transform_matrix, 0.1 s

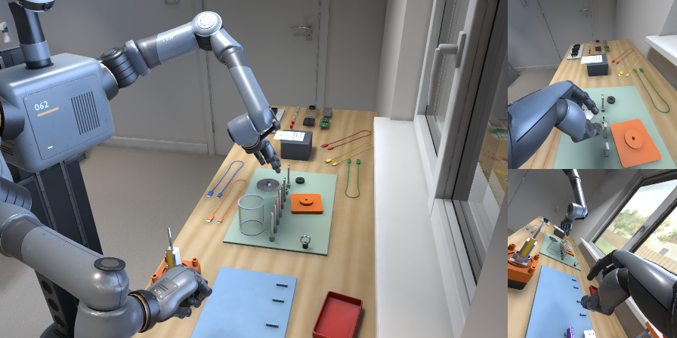R 693 -182 178, 4 49 -87, 8 86 50, 18, tips 17 23 123, 26 70 125, 6 44 75, -13 40 67. L 521 408 138, 42 23 -88, 63 -77 10, 7, tips 17 -30 124, 25 -63 125, 6 -44 75, -13 -40 67. Base. Camera 1133 -595 797, -50 71 -49, 83 56 -3
right matrix: -0.996 0.083 0.039 0.693 0.091 0.865 0.494 -0.182 0.007 0.496 -0.868 0.178; gripper: 0.018; thumb: 0.017 0.023 0.123; index: 0.026 0.070 0.125; middle: 0.006 0.044 0.075; ring: -0.013 0.040 0.067
left matrix: 0.652 0.630 0.422 0.521 0.597 -0.770 0.227 0.408 0.468 0.104 -0.878 0.138; gripper: 0.007; thumb: 0.017 -0.030 0.124; index: 0.025 -0.063 0.125; middle: 0.006 -0.044 0.075; ring: -0.013 -0.040 0.067
base: 0.000 0.000 0.000

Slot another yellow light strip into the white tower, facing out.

right matrix: -0.996 0.083 0.039 0.694 0.092 0.864 0.495 -0.183 0.007 0.496 -0.868 0.178; middle: 0.006 0.044 0.076
left matrix: 0.660 0.617 0.428 0.520 0.583 -0.780 0.227 0.411 0.474 0.099 -0.875 0.132; thumb: 0.017 -0.029 0.124; ring: -0.013 -0.040 0.066
